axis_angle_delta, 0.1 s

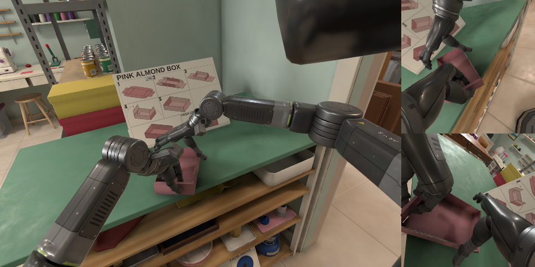R 651 -101 884, 5 5 -100, 69 72 7, 96, tips 15 -35 108, 21 128 108, 4 128 110, -13 129 106, -30 121 88. L 538 -39 875, -21 -16 -96, -74 67 5, 0, tips 16 -37 124, 16 -54 124, 7 -44 63, -10 -42 57, -22 -42 52. Camera 117 113 1319, 74 -42 -52, -53 -85 -7

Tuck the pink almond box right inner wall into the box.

right position: 0.0 0.0 0.0; gripper: 9.6; thumb: 0.0 0.0 0.0; index: 0.0 0.0 0.0; middle: 0.0 0.0 0.0; ring: 0.0 0.1 -0.1; little: -0.1 0.2 -0.3
left position: 0.1 0.0 -0.6; rotation: -0.29 -0.90 -0.32 0.8; gripper: 0.0; thumb: 0.1 -0.4 -0.1; index: 0.1 0.3 -0.1; middle: 0.0 0.0 0.1; ring: 0.0 0.1 0.0; little: 0.0 0.0 0.0
